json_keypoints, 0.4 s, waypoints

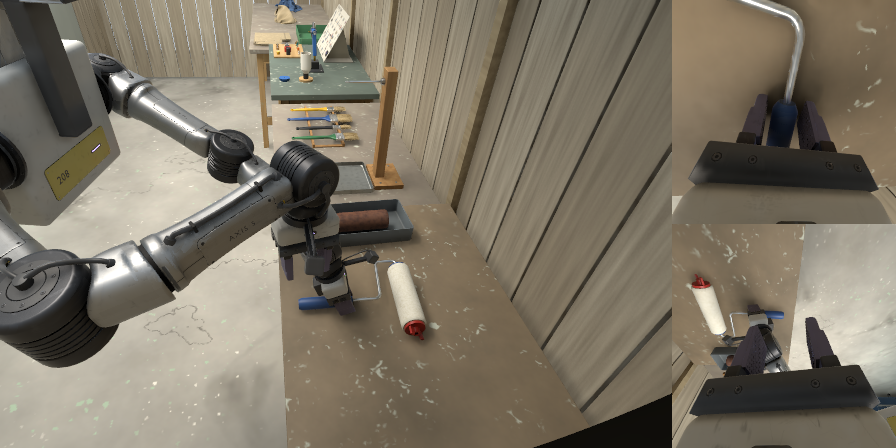R 598 -246 297, 0 1 -100, -91 -41 0, 50. L 675 -86 19, 37 0 -93, 15 -99 5, 40. Base. Camera 654 -708 753, -1 78 -62, 100 5 4
{"right": {"points": [598.1, -247.0, 416.9, 630.1, -231.5, 297.0, 566.1, -260.6, 296.7]}, "left": {"points": [630.6, -86.4, 131.0, 679.0, -115.4, 21.0, 670.3, -56.6, 17.7]}, "base": [0.0, 0.0, 0.000]}

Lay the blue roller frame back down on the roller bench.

{"right": {"points": [598.3, -245.9, 416.9, 630.4, -230.4, 297.0, 566.4, -259.6, 296.8]}, "left": {"points": [630.0, -85.2, 130.3, 680.4, -125.2, 21.3, 668.1, -45.4, 16.3]}, "base": [0.0, 0.1, 0.000]}
